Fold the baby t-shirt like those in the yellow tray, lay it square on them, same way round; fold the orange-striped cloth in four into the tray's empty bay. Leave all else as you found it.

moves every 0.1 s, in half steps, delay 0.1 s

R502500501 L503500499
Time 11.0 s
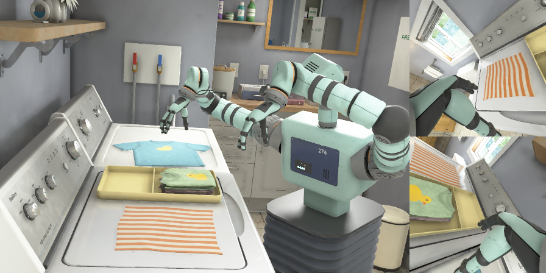C515 R482594622500600500427500431081t513490603i518589604m503590605e514584702 L539575526500600500573500569080t513510603i518411604m503410605e617551503

hold
R501502498
R501504494497502498500e495508497 L503500502
R501506491495502497500e491512492
R498508487496502495500e487514490
R498510480494504494500e483516485
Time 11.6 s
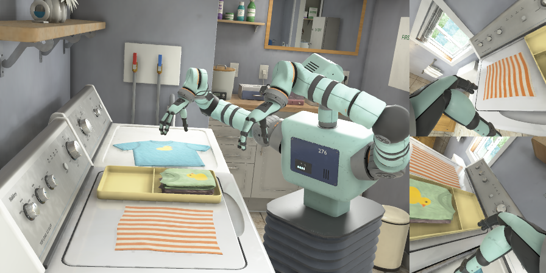C515 R481595620502600498427500432081t513490603i518589604m503590605e513585701 L539575526500600500573500569080t513510603i518411604m503410605e617550503

R498512473493504493500e479520480
R501514465492502490500e477518476
R503514457492500490500e472518469
R506512449494500491500e469516462 Le500500500
R510510443494500491500e466512456 Le500500500
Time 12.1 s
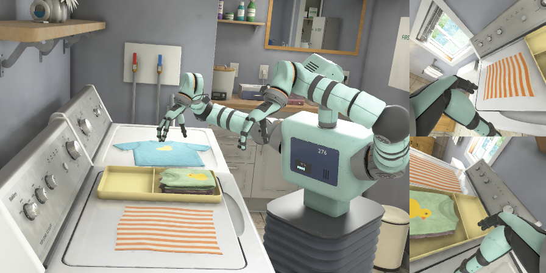C515 R481598610511599491425502434081t513490603i518589604m503590605e507590695 L539575526500600500573500569080t513510603i518411604m503410605e617550503

R514506436495498492500e466506448
R519502432496496495500e467502444
R525498429499496497500e469488441
R530496429501496498500e471482440
R530492432501494503500e478472441
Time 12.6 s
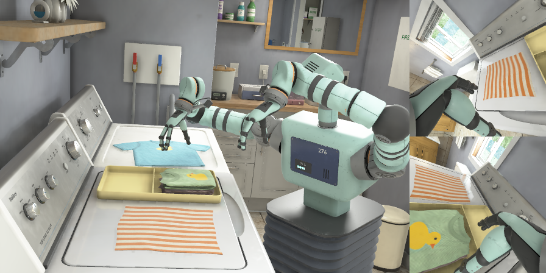C515 R486599591516598491427506432081t513490603i518589604m503590605e498589680 L539575526500600500573500569080t513510603i518411604m503410605e617550503

R530488436503496507500e481468443
R532486445505498508500e486460447
R530486452505498508500e493454451
R525484459505498510500e496454457
R522484469504500512500e502456463 Le499498502
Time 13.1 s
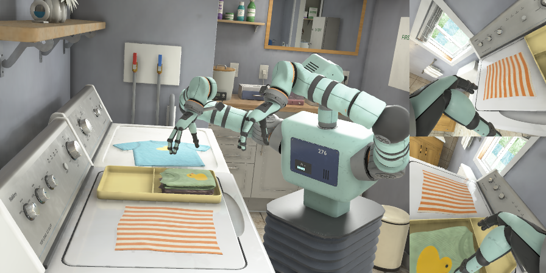C515 R493596576510599496429504430081t513490603i518589604m503590605e493579664 L539575526500600500573500569080t513510603i518411604m503410605e617550503

R518486476504502509500e504462472
R513488480504502509500e504468479
R510488487502502508500e506470483
R509492494501502506500e505480489
R507494497501500503500e503490492
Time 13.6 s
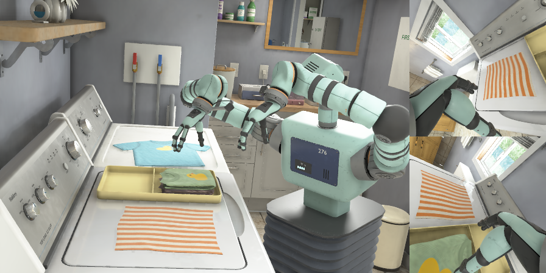C515 R496593570501600500427501431081t513490603i518589604m503590605e494569657 L539575526500600500573500569080t513510603i518411604m503410605e617550504

Re502494497
hold
hold
hold
hold
hold
